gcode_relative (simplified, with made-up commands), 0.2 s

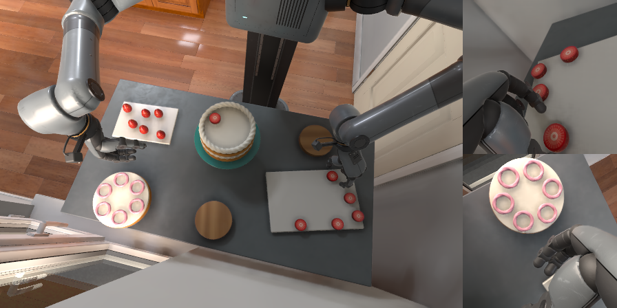R 577 -260 1027, -32 67 -67, 28 -61 -74, 49, tips 17 14 124, 27 80 124, 6 80 124, -16 80 121. L 434 331 870, 0 0 -100, -63 -78 0, 35, tips 16 -11 123, 27 -81 125, 6 -44 75, -13 -40 67. Base. Camera 710 49 1614, -31 -9 -95, -27 96 0

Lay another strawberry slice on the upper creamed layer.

T1 G91 G1 X0.0 Y0.0 Z0.0 A0.0 B0.0 C0.0 S48.5
T2 G91 G1 X0.0 Y1.2 Z-12.0 A0.0 B0.0 C0.0 S27.1
T2 M100 (thumb) 0.0 -2.5 0.0
T2 M100 (index) -0.7 2.6 0.0
